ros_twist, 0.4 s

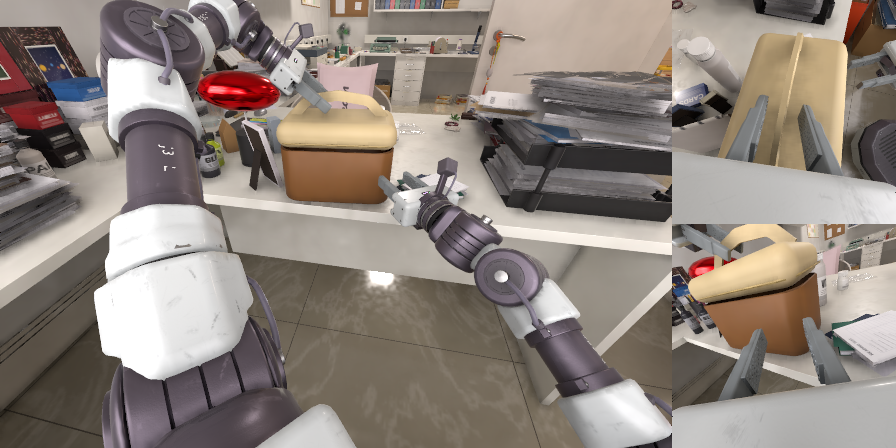R 504 457 102, 24 97 0, 97 -24 0, 48. L 475 661 217, 69 -32 -65, -59 -77 -24, 40. Camera 103 77 371, 45 67 -58, 83 -56 0

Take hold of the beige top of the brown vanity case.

right_twist: {linear: {x: 0.000, y: 0.000, z: 0.000}, angular: {x: 0.00, y: 0.00, z: 0.00}}
right_gripper: {position: 0.048}
left_twist: {linear: {x: -0.001, y: 0.001, z: 0.000}, angular: {x: 0.00, y: 0.00, z: 0.00}}
left_gripper: {position: 0.024}
